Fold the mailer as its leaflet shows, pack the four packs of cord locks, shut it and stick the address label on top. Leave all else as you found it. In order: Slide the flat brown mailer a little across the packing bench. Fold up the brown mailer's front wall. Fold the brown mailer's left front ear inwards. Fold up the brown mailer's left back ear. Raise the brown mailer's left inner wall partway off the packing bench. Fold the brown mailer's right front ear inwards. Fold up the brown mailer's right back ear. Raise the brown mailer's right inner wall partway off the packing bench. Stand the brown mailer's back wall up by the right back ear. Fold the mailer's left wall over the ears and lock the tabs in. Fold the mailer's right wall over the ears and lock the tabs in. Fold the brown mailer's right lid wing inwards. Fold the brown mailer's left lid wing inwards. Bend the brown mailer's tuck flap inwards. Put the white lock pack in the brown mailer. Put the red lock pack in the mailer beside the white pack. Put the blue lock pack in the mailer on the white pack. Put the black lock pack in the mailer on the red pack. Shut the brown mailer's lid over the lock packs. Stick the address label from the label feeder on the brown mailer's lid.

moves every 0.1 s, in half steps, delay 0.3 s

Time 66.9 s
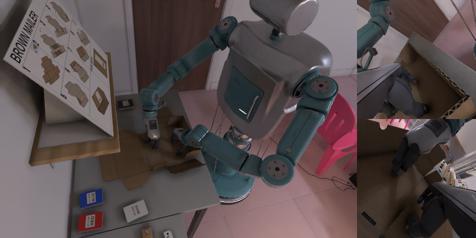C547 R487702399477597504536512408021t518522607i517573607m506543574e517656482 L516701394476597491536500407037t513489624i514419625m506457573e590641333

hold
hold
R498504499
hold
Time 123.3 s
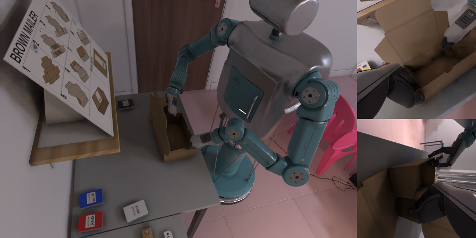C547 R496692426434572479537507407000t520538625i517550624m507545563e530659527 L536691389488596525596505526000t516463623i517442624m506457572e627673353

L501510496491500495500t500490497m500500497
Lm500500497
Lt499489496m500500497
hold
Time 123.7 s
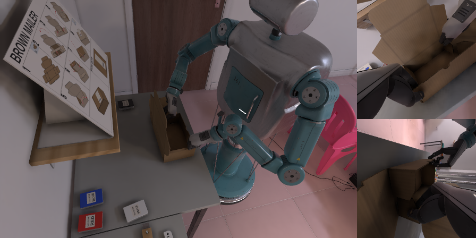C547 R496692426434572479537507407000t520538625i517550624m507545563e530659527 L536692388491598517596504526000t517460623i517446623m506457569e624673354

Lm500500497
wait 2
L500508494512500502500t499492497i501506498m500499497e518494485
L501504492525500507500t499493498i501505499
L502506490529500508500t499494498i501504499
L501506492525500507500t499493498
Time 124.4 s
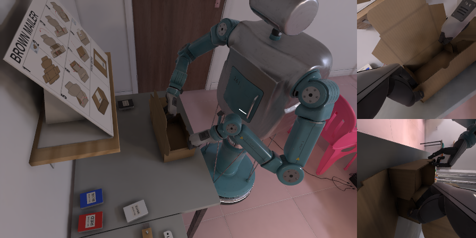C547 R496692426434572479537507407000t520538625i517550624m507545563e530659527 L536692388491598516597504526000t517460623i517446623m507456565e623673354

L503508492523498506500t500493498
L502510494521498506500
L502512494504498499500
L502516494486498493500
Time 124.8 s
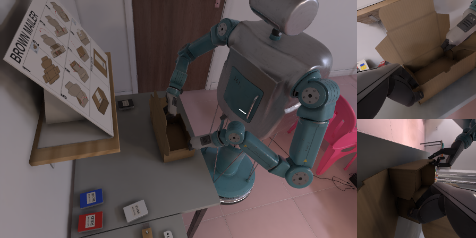C547 R496692426434572479537507407000t520538625i517550624m507545563e530659527 L536691388486593533596505526000t515460623i517446624m507455563e630672350

L501516496478500490500t502494498
L502516494476500489500i500504499
L502516494476498489500
L503516492476498489500
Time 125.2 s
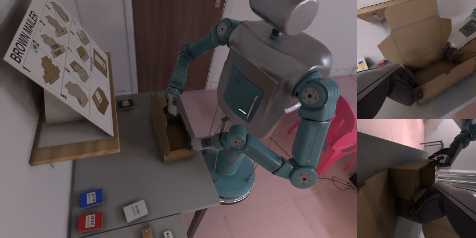C547 R496692426434572479537507407000t520538625i517550624m507545563e530659527 L536691388484592536596506527000t515460623i518446624m507455563e631672350

L501516492476500489500
L502516490476500489500
hold
L502514494493498495500
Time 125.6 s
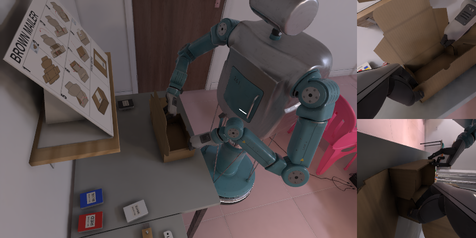C547 R496692426434572479537507407000t520538625i517550624m507545563e530659527 L536692388489597520596506526000t517460623i518446624m507455563e626673352

hold
hold
L502514494493500495500t498495498
L501514496486500493500
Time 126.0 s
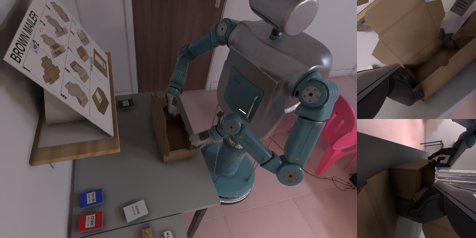C547 R496692426434572479537507407000t520538625i517550624m507545563e530659527 L536692387492599510597505525000t518460623i517446624m507455563e622673353

L501514498483500494500
L499514497483500494500
hold
hold
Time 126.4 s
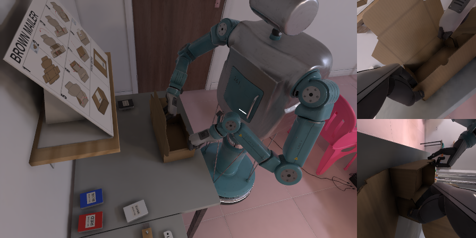C547 R496692426434572479537507407000t520538625i517550624m507545563e530659527 L536692387493600505597506525000t518460623i517446624m507455563e621673354

hold
L501516498
L501520498
L501526498t497494498
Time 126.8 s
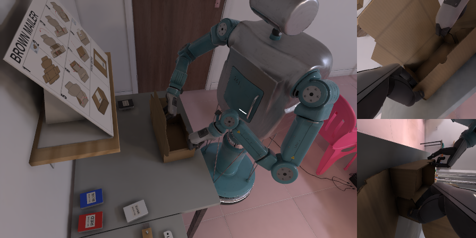C547 R496692426434572479537507407000t520538625i517550624m507545563e530659527 L536693387494600498597506525000t517460623i517446624m507455562e618673355

L501532496
L501534496t499494499
L501536496
hold
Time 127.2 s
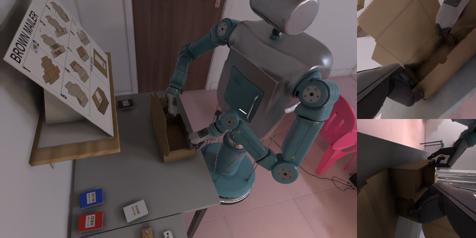C547 R496692426434572479537507407000t520538625i517550624m507545563e530659527 L536693387493600497596508525000t517461623i518447624m507455562e619674355

L503536497
L503538497
hold
hold
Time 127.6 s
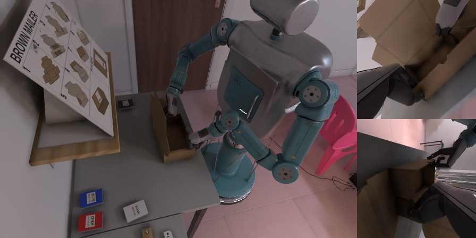C547 R496692426433572479537507407000t520538625i517550624m507545563e530659527 L535693386492600497596509525000t517462624i518448623m507455562e619674355

hold
L503530497499500491500
L501522496498500495500
L499514496497500497500
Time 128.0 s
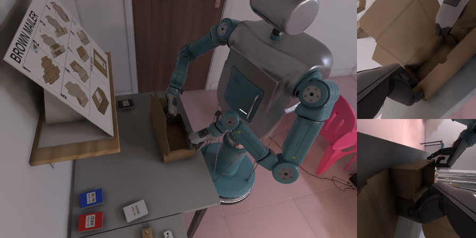C547 R496692426433572479537507407000t520538625i517550624m507545563e530659527 L535693386491600497596509525000t517462624i518448623m507455562e619674355

L499508496495500496500
R497506501 L497506497491500495500
L498506499488500493500
L499506502484500492500t500492498i500504499
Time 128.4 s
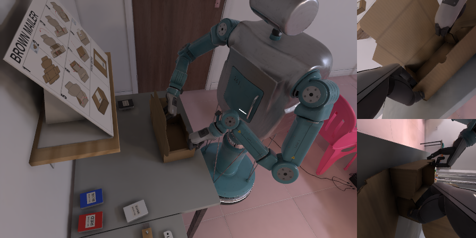C547 R496692426434572479537507407000t520538625i517550624m507545563e530659527 L536693386491599495596510525000t517462624i518447624m507455562e620674356

L499508502483502494500
L499512502
L500518500497500497500
L500522500
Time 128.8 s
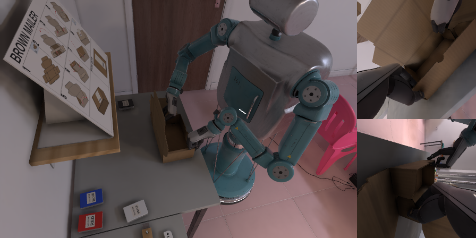C547 R496692426434572479537507407000t520538625i517550624m507545563e530659527 L535693386494599486597509524000t516460624i517446624m507455562e616674357

L500526500i501505498
L501526498
hold
hold
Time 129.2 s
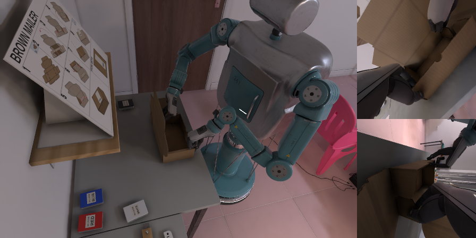C547 R496692426434572479537507407000t520538625i517550624m507545563e530659527 L535693387494598483597510524000t515461624i517447624m507455562e615674358

R498502499500500500500
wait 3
Rt503515495i504483492 L503520499502500494500t501495498i500502499
Rt500503499i500497499 L500514500505500498500t500499500i500501500
Rt500499500i500501500 L500508500506500500500t500501500i500499500
Rt500501500 L500500500506500500500
Rt501500500 L499488502506500500500t500501500i500499500
